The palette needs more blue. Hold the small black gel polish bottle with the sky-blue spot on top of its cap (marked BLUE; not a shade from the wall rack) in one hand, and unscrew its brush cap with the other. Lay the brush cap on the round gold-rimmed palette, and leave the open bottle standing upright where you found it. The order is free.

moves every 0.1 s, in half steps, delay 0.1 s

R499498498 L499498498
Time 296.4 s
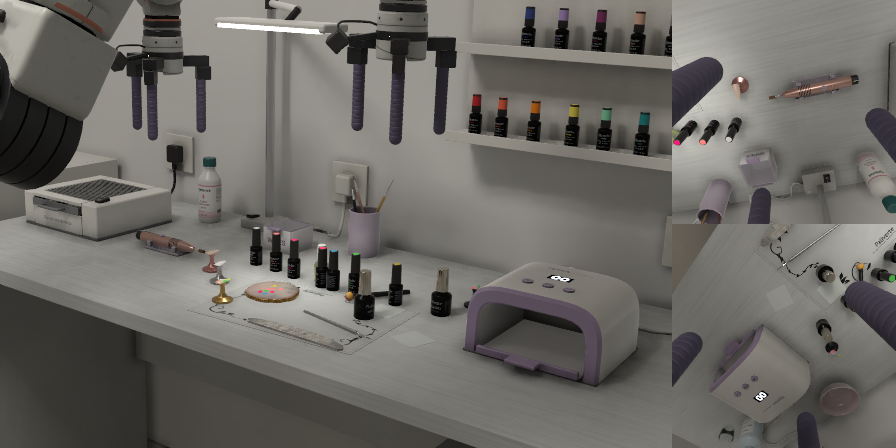C515 R523551566500600500419500559116e463454493 L428566649500600500419500559116e365464583

R497502502500502500500 L498500497499498498500
R495510506502506499495 L499504496498494497495
R494520515503514498500 L500508493495488494500
R493530520503520498489 L501512489491482489494
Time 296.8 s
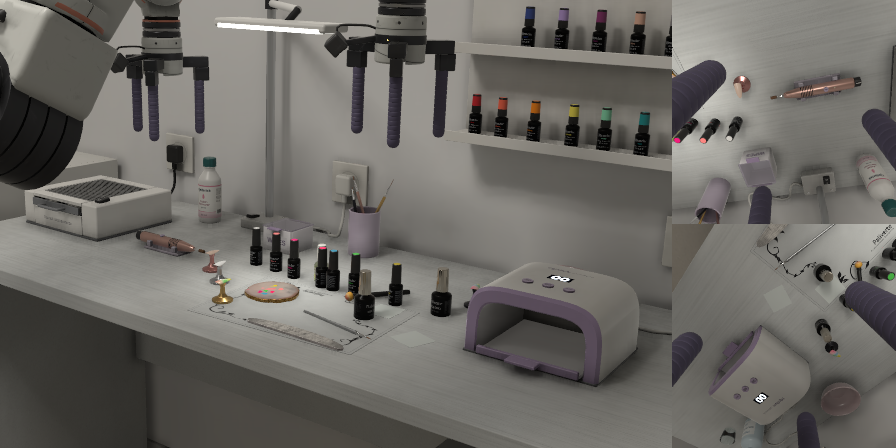C515 R522553567500600501423500563111e462455495 L429568648502600498417503555111e364464584

R490540530506526498500 L502516486489478486500
R491548537509532498494 L502520483486474485495
R489554539508534497500 L504520482483470485500
R489554539508534497495 L504520482481470485495
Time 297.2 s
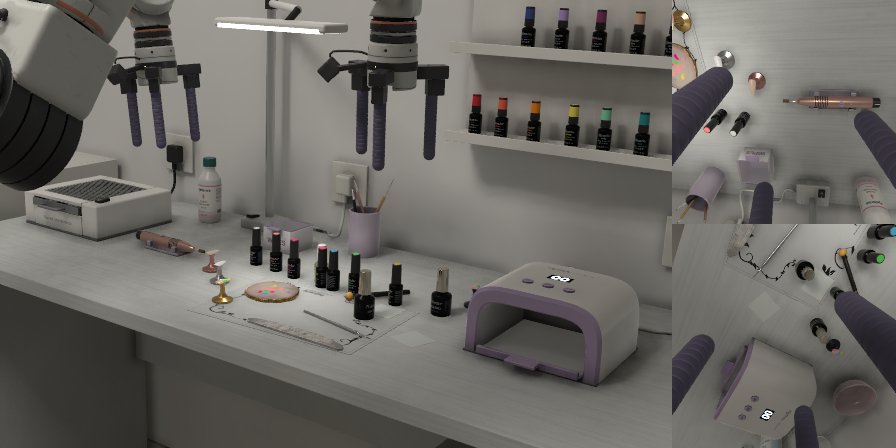C515 R521564575502600505439497579099e461458504 L430572645514598489408517536100e360465587

R489552539509534498500 L504522482481472485500
R489554539510534500494 L504522482479472486495
R489554539510532500500 L504520479477472487500
R489554539510532500494 L505520481477472487494
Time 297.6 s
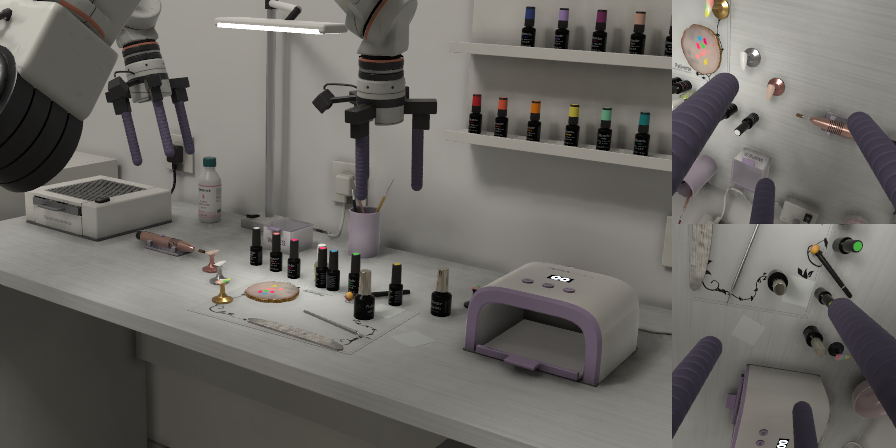C515 R519577584505599510462492592088e459463513 L431577641528594479406531512090e354467593

R489552539510534500500 L505520481479472489500
R489552539510534500495 L504518482477472490495
R488552537510534500500 L504518479474474489500
R486550534511534501494 L503518480474474489495
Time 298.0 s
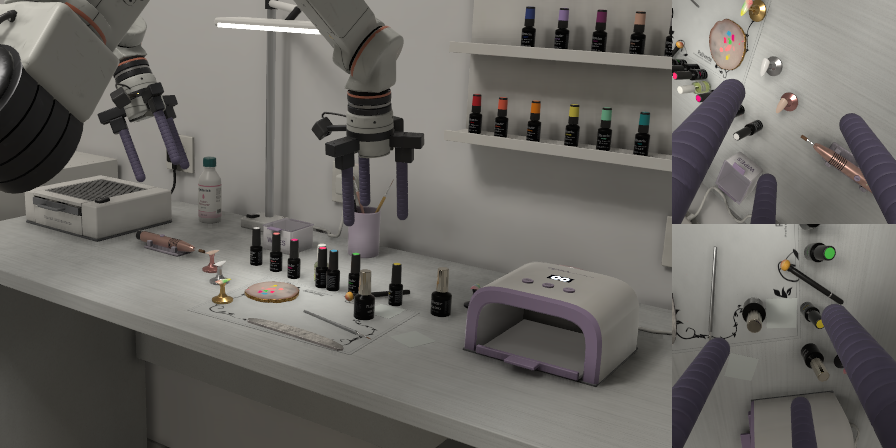C515 R517588592507599515484487598078e458468520 L432581638539587471408538489079e350469597

R476542528511532501500 L501516479473474491500
R466536518511532501500 L501514474473476491494
R456528511511534501500 L501510472472478493500
R448524505512534503500 L501508472471478495495
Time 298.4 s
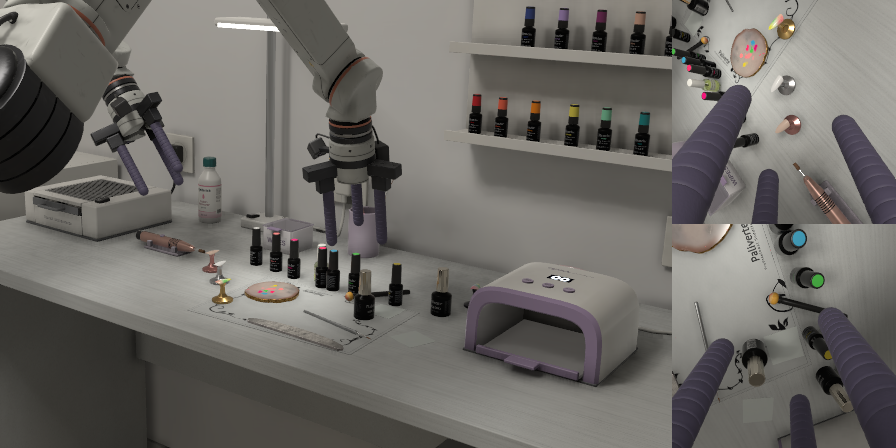C515 R511597598510597520510479597072e454473526 L433585633551577463415538463069e343474603

R446520501512532503500 L499508473470478493500
R448520502511530504500 L499508473470480493495
R459518512509526506500 L498508471468480494500
R474516525508522504500e493518518 L501508472468480494494
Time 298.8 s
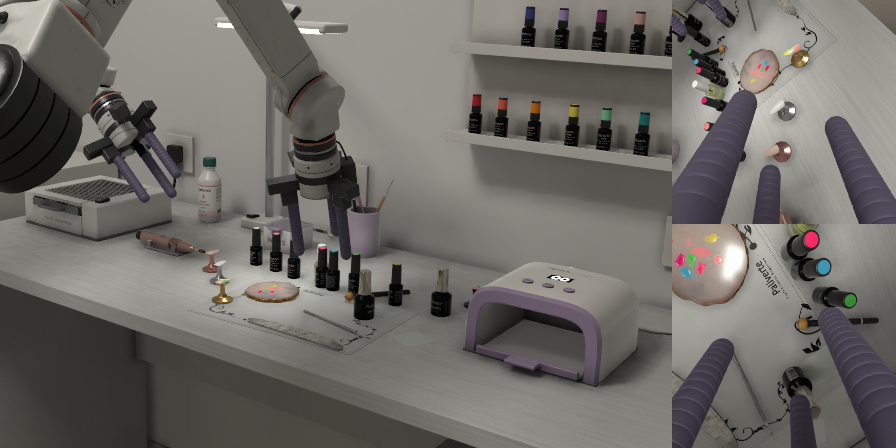C515 R498603600513596526536471589072e445472529 L433588627562563454426529439059e336481610

R492516536506514501500e504528522 L501508472468482494500
R509512541504508502500e514534525 L499508473468484497500
R515506539e516532521 L499506476470486498500
R513504527e513528517 L500504480478490497500
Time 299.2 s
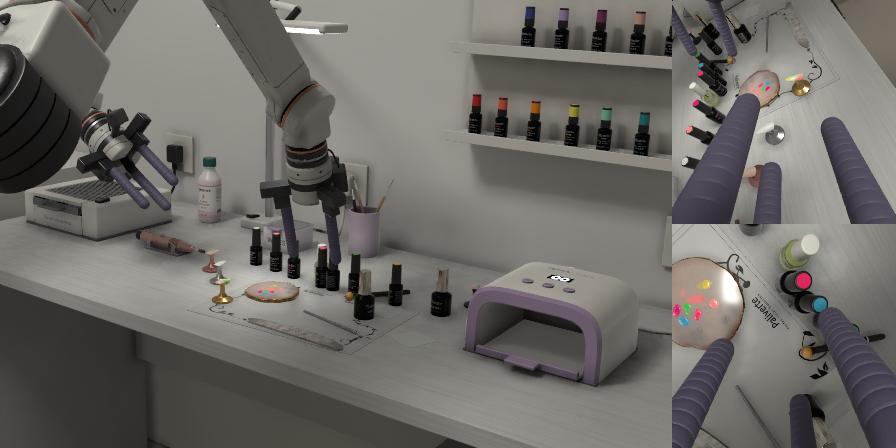C515 R499606609514595527543469585072e446477533 L433590621570550449435515425053e330488614

R510500513e509520511 L499500486486496498500
R505496504e505510506 L500498493494498499497
R502498499e504508505 L500498497500500500497
Re504508505 L500498497500500500497
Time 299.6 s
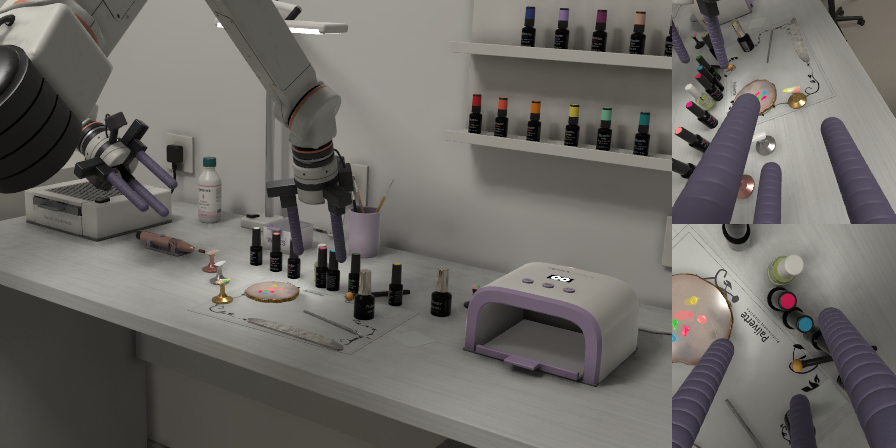C515 R500606611514595528543469585072e447479534 L433590620572546448437510423050e329490615

L500498497500500500500
hold
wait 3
R499496496 L502496496
R501496494 L501496494
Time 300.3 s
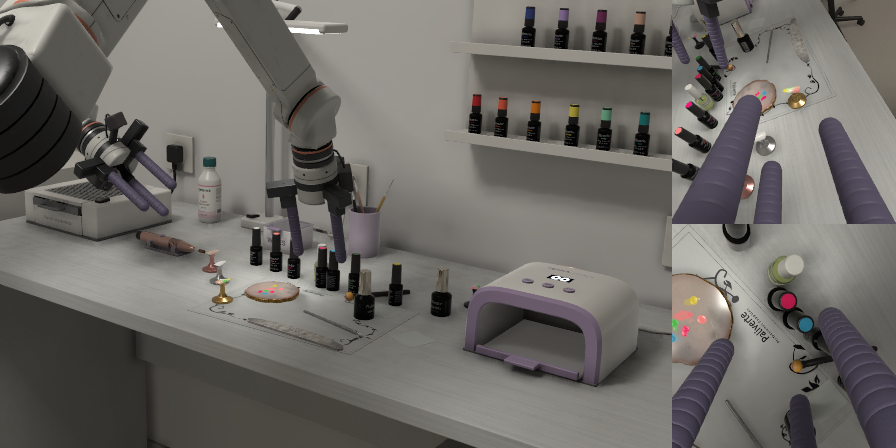C515 R500606611514595528543469585072e446479534 L433590620572546448437510423050e329490615

hold
hold
hold
R501500502e508510504
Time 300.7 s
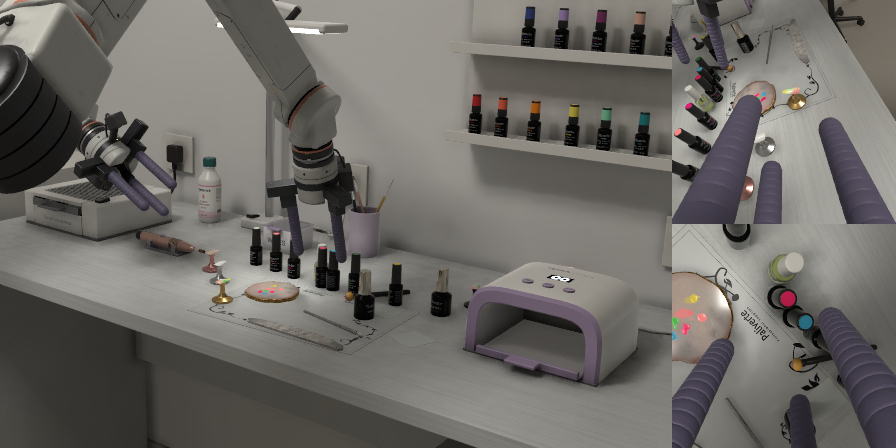C515 R500606611514595528543469585072e447479534 L433590620572546448437510423050e329490615

R504504505e514514505
R506512508500502500500e519520508
R507520510e520526513
R506526511
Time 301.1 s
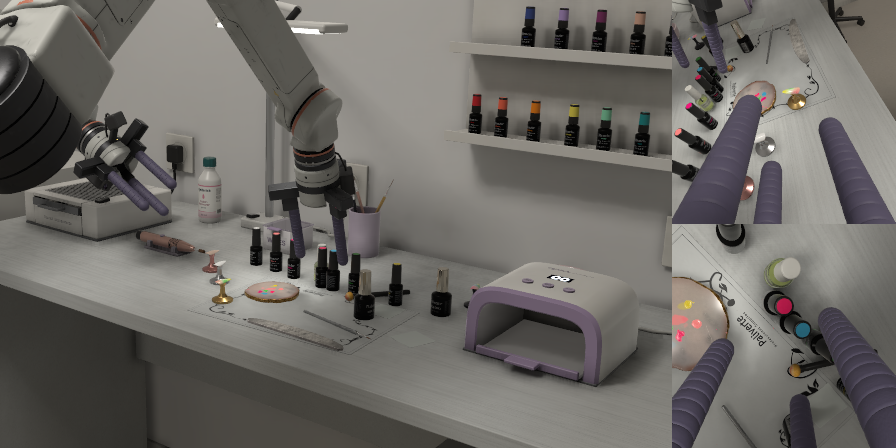C515 R501609613514595527544469585072e450482535 L433590620572546448437510423050e329490615

R504530509
R505524506
R503514500
R502504499
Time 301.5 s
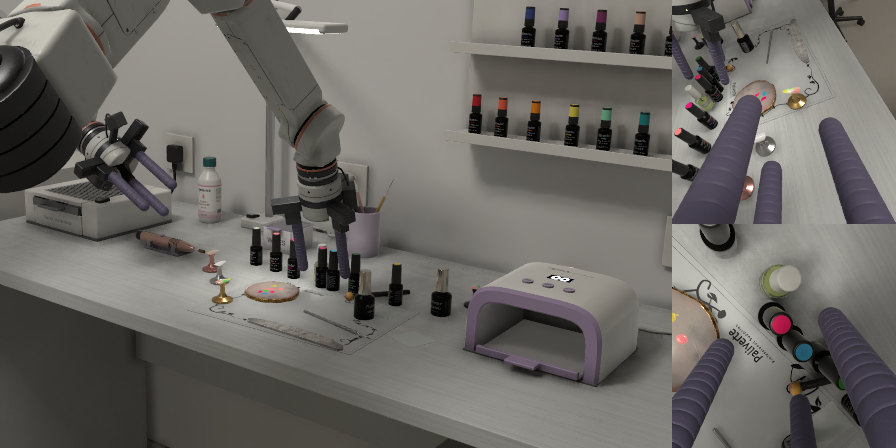C515 R502614615514595527543469585072e451486538 L433590620572546448437510423050e329490615

hold
hold
R500498497500500500460
R500498497500500500460
R499498498500500500460
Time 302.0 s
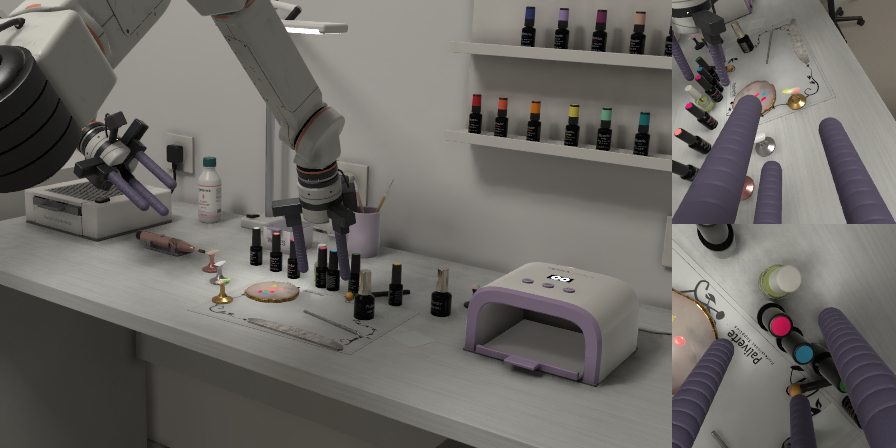C515 R502614615514595527543469585068e451486538 L433590620572546448437510423050e329490615

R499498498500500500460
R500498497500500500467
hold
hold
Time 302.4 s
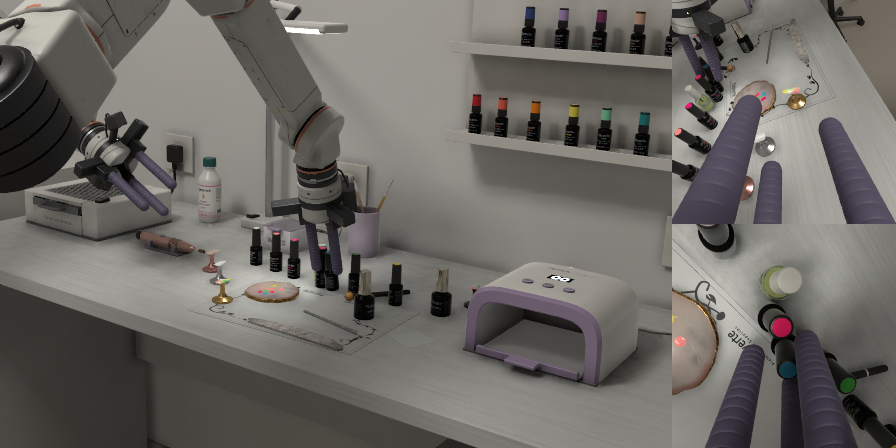C515 R502614615514595527543470585017e451486538 L433590620572546448437510423050e329490615

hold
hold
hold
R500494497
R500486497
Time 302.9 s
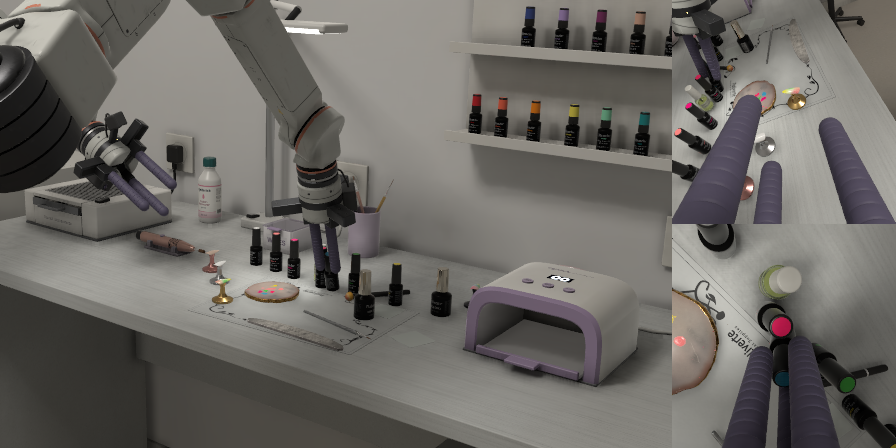C515 R502614615514595527543470585016e451486538 L433590620572546448437510423050e329490615

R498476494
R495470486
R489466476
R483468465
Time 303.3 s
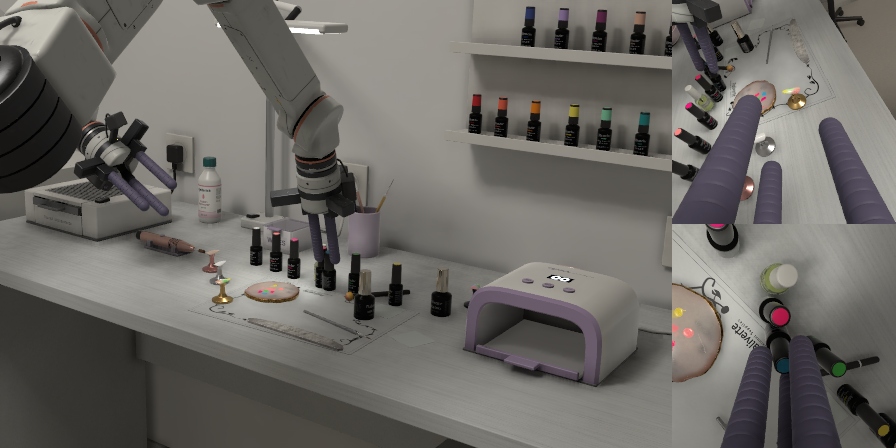C515 R501608612514595527543469585017e449481535 L433590620572546448437510423050e329490615

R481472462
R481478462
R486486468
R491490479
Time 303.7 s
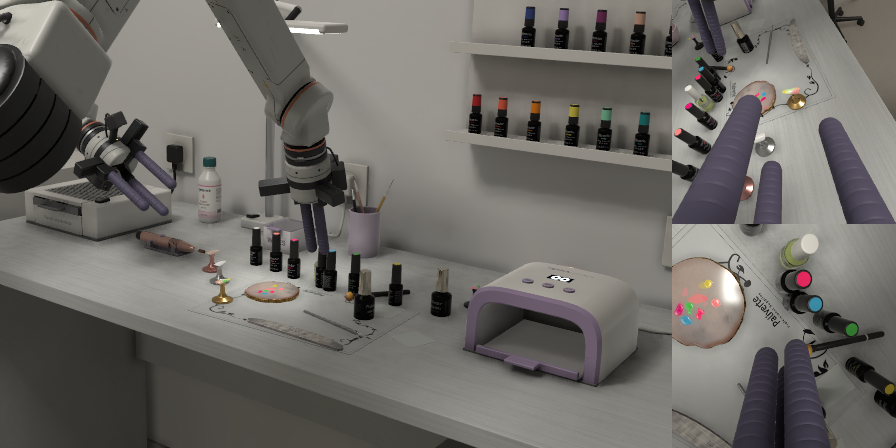C515 R497604605515595527543469585009e447474530 L433590620572546448437510423050e329490615

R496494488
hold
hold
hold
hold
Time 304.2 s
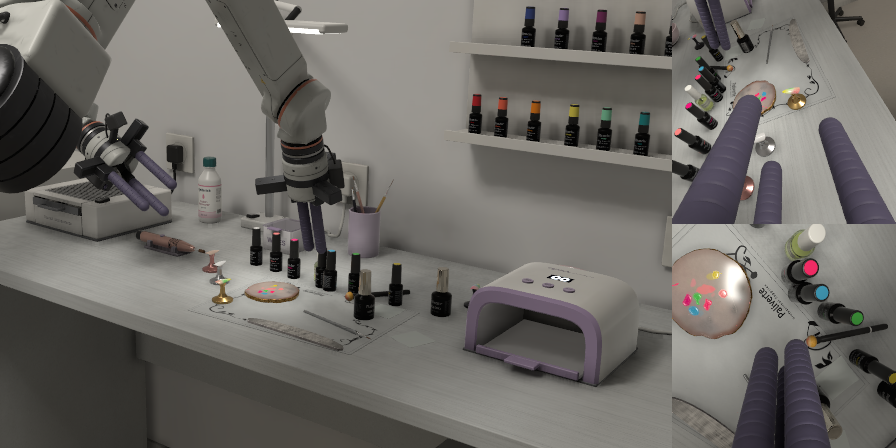C515 R496603604514595527543470585009e446473529 L433590620572546448437510423050e329490615

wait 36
R504502505502500499522
R507504512502500499540
R509506518501498502540
R510506523501498502540
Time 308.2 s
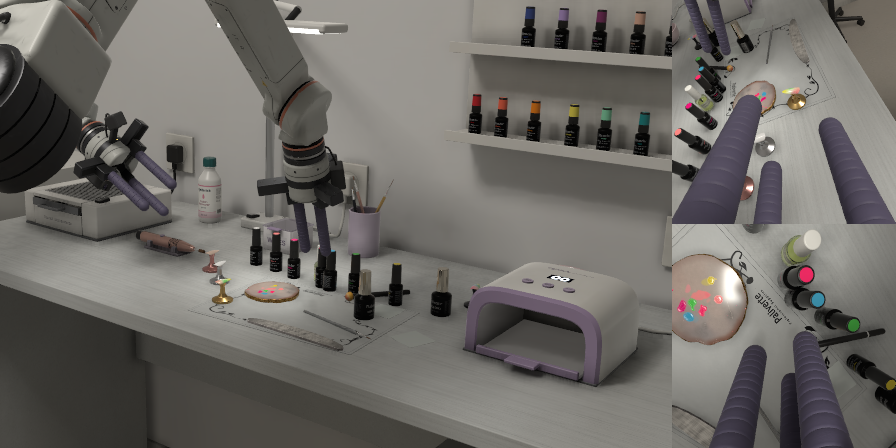C515 R498604607514595528543469585048e448475531 L433590620572546448437510423050e329490615

R509506518500500500523
R507504515
R503502508
hold
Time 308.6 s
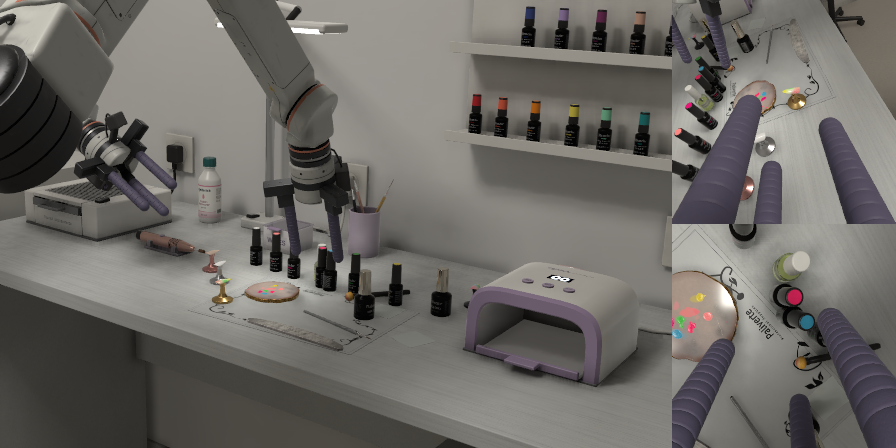C515 R499606610514595527543469585071e448478533 L433590620572546448437510423050e329490615

hold
hold
R503500500
R504504505
R506512508
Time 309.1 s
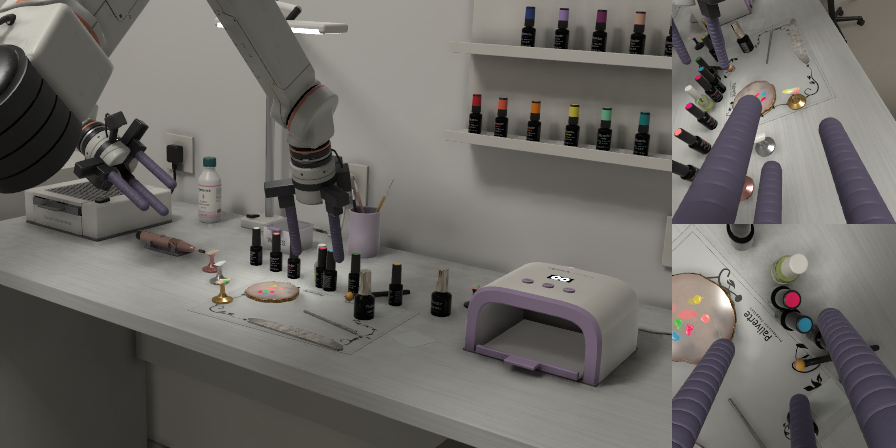C515 R499606611514595528543469585071e449479533 L433590620572546448437510423050e329490615

R507520510
R506528508
R506528508
R504522505
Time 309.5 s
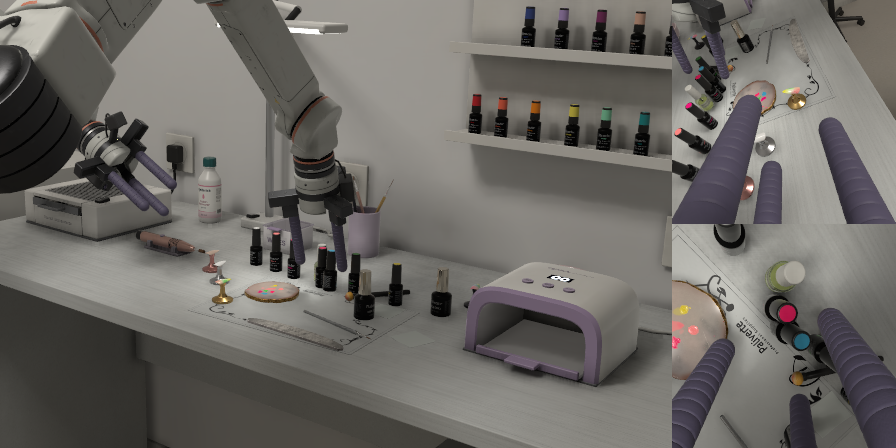C515 R501612614514595527543469585071e451484536 L433590620572546448437510423050e329490615

R501514502
hold
R500500497
hold
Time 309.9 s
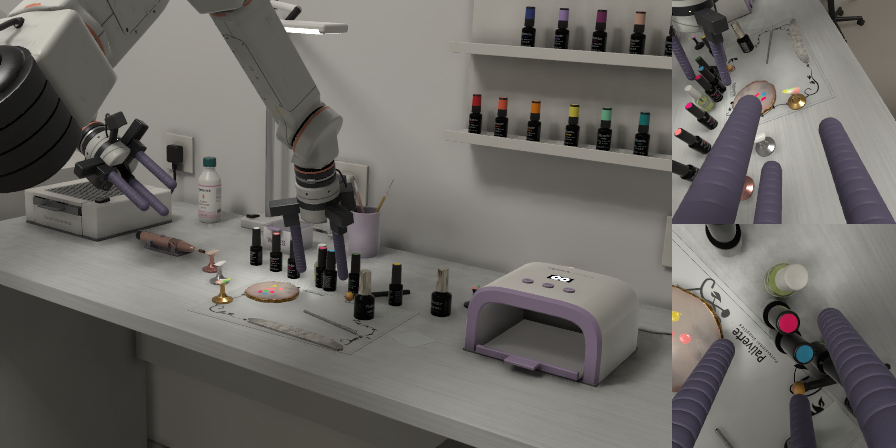C515 R501614614514595528543469585071e451486537 L433590620572546448437510423050e329490615

R500498497502500499460
R500498497502500499460
R499498498501500502460
hold
R500498497500500500460
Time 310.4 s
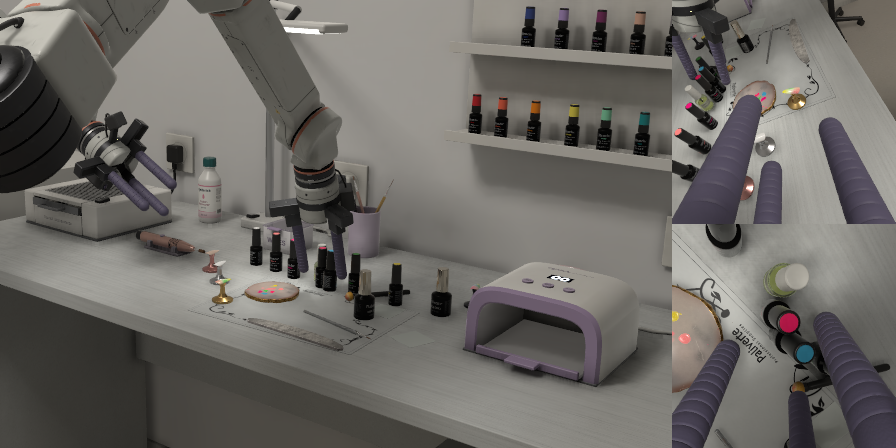C515 R501614614514595528543469585038e452485537 L433590620572546448437510423050e329490615

R500498497500500500469
hold
hold
hold
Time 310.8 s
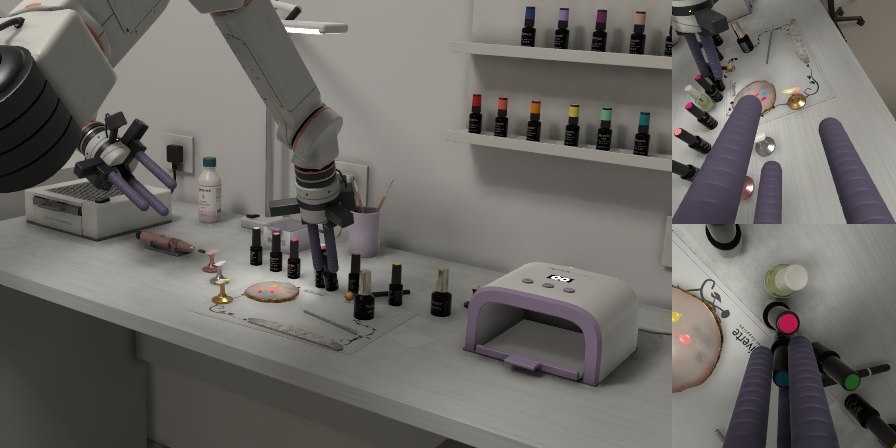C515 R501614614514595528543469585015e451485537 L433590620572546448437510423050e329490615

hold
R500492497
R500486497
R497478492
R495470486
R490466477
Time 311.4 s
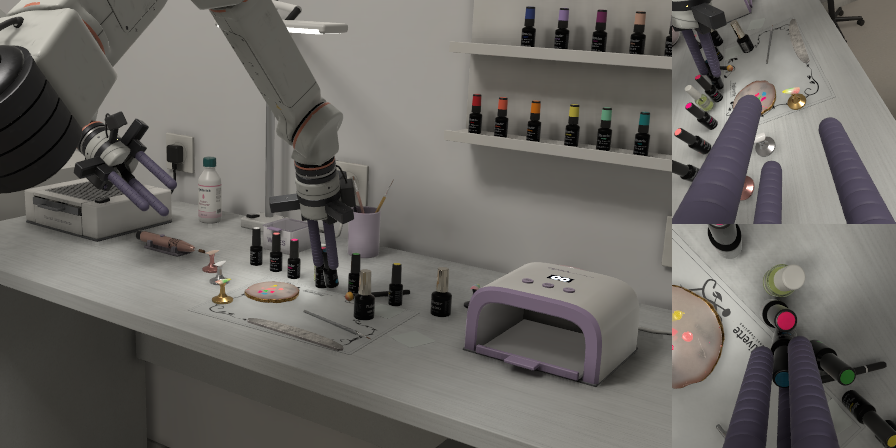C515 R501611614514595528543469585015e450482535 L433590620572546448437510423050e329490615

R484466467
R482472461
R481478459
R486484468
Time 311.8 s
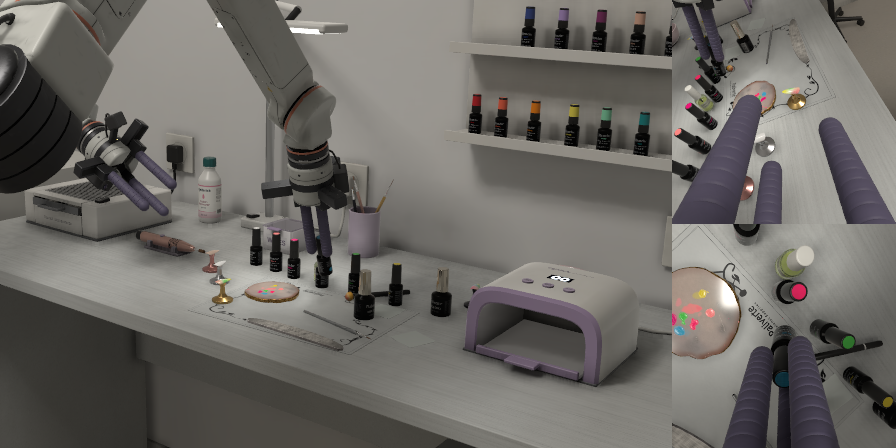C515 R497605607514595528543468585015e447474530 L433590620572546448437510423050e329490615

R491490479
R496494488
hold
hold
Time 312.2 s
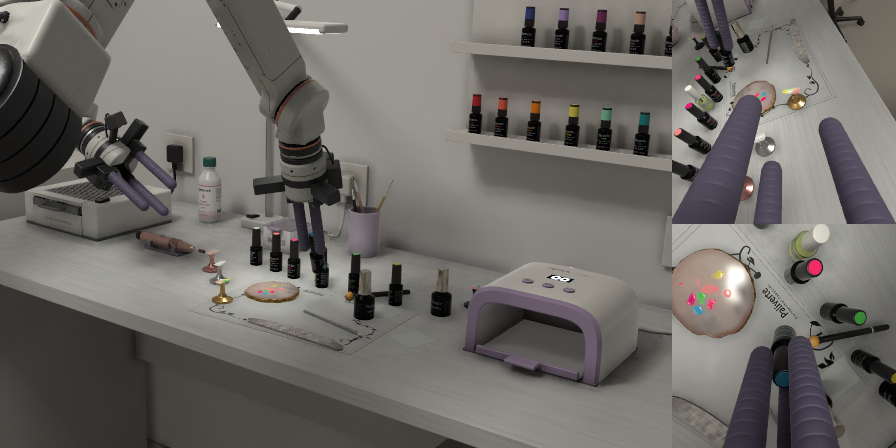C515 R496603603514595528543469585015e447472528 L433590620572546448437510423050e329490615

hold
R494490492498504501500 L501498492494498499500
R489482489500506503500 L501500489487494500500
R491484492500504503500e505494494 L500500490490496500500
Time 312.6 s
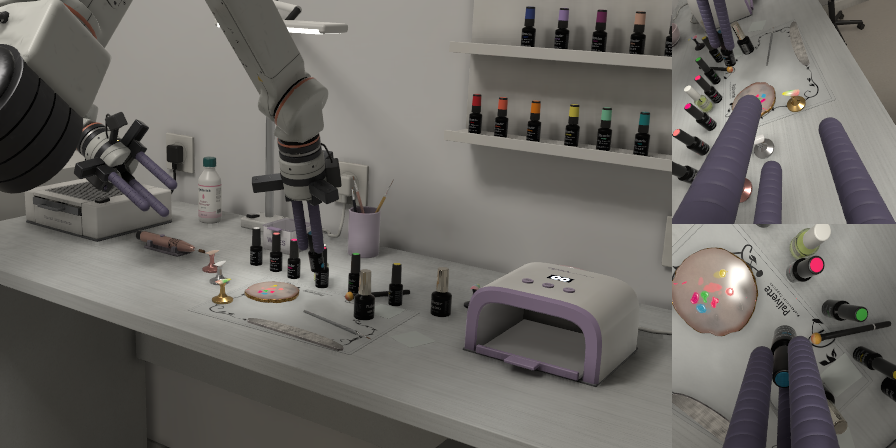C515 R494601602514595527545470584015e445470527 L433590619573543447439507421050e328491616

Re521500494
Re527504492
R500500497500500500500e527504492
R500498497e527502492
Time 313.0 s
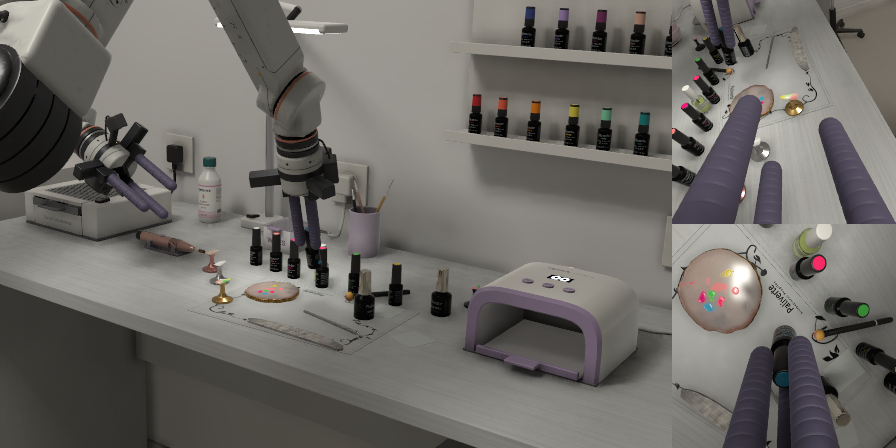C515 R494601602513595527546470584015e449469525 L433591618573543447439505421050e328492616

Re527504492
R500498497e525506493
Re525506493
Re527504492
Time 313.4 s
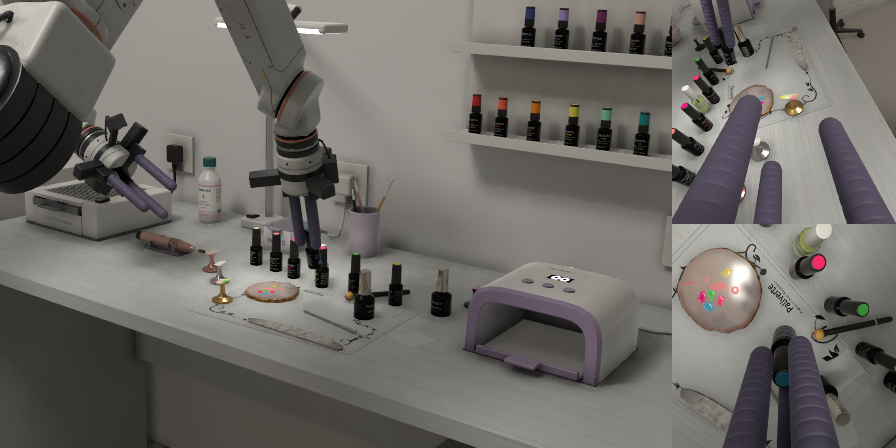C515 R494601602513595527546470584015e454469522 L433590618573543447439505421050e328492616

R500496497e527504492 L500500497500500500494
R487478487500508503500e506490488 L500502490489496499500
R471456475496518508500e486474478 L499504478473490498500
R451446472493526510500e469470479 L497506472466488498500
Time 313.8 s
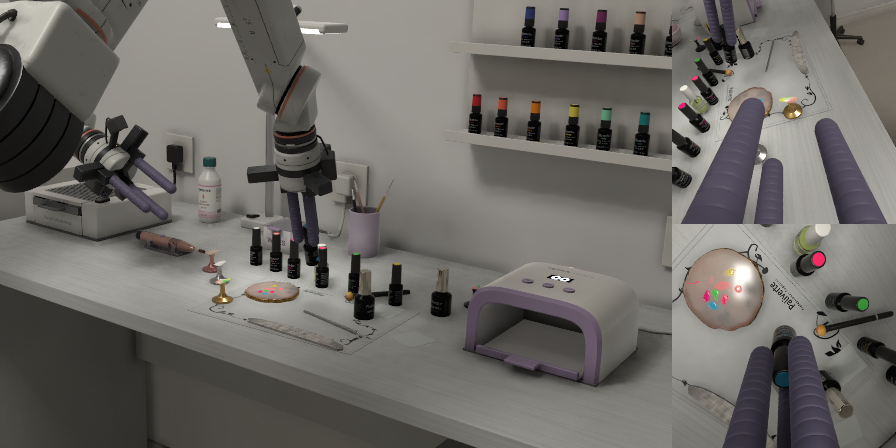C515 R491596599512596525552472581015e455465518 L433591616575537445442498419044e327495618

R439446476491532512500e456474488 L497506472463490498500
R427462490490534513500e445484507 L498504474463492498500
R419480506489532516500e444500523 L498506474462494499500
R411494515488532514500e442512532 L499506473462494499500
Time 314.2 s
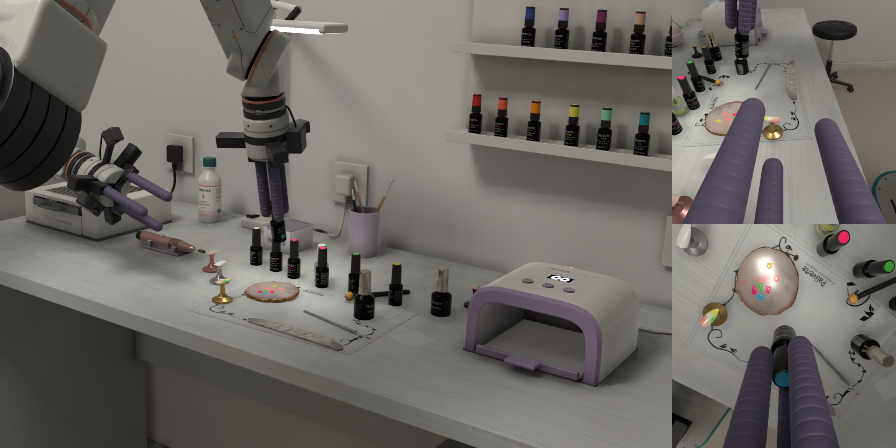C515 R476588597508598516573483567015e443461518 L432593611579520442447475419044e324505621

R406498519489534511500e459514529 L498508474464494500500
R403496511490534510500e481510517 L496504475467496500500
R403492501490534510500e494506509 L497504477472498499500
R412488494492530509500e500502503 L501502482479500499500
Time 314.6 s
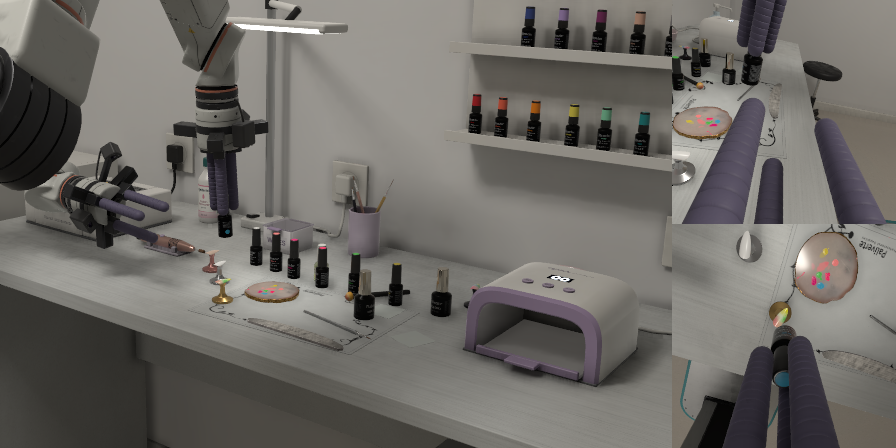C515 R457588600504600507587493549015e436462521 L432594607581506441449457425044e323512623

R425486487492526506500e496500501 L499500488486500498500
R445488487494520505500e494502502 L500498493492500499500
R463490491495514504500e498504504
R481494495
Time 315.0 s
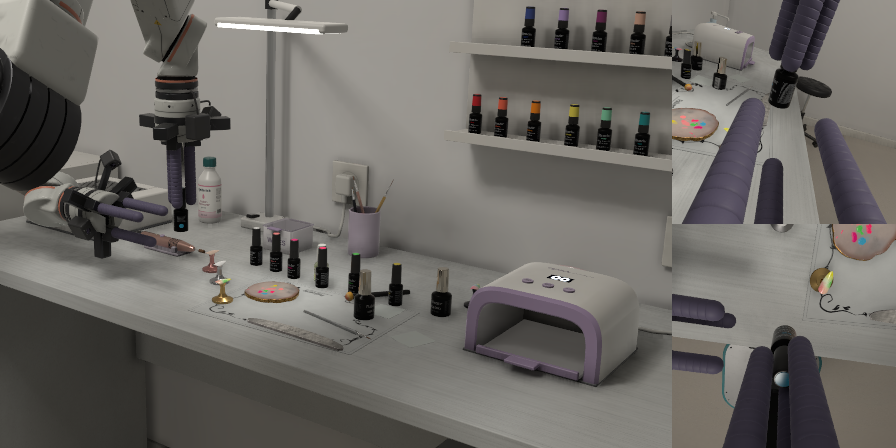C515 R441585598501600501595499532015e433461520 L432595605581500441449450430044e323517624

hold
R499498496498500501500
hold
hold
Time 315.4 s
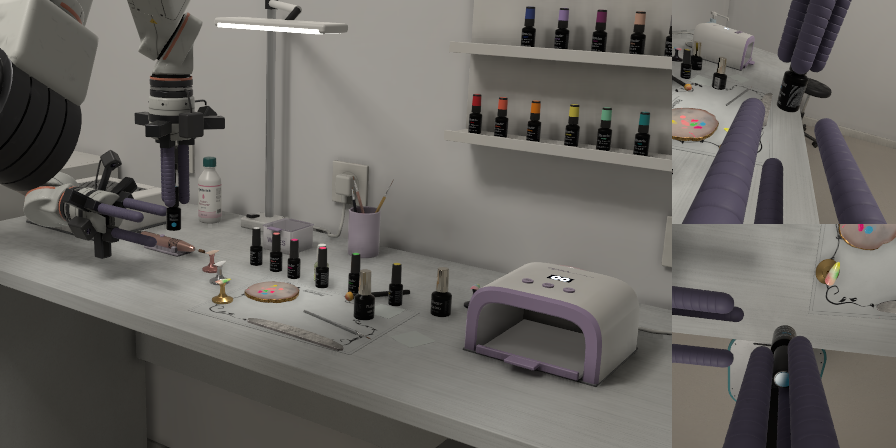C515 R440585598500600500595500531015e433461520 L432595605581500441449450430044e323517624

R500498497503500500500 L505498494
R502498496504500499500 L513500487500500500497
R502498496507500500500 L525500476
R501498494507500500500 L532500470501500502496
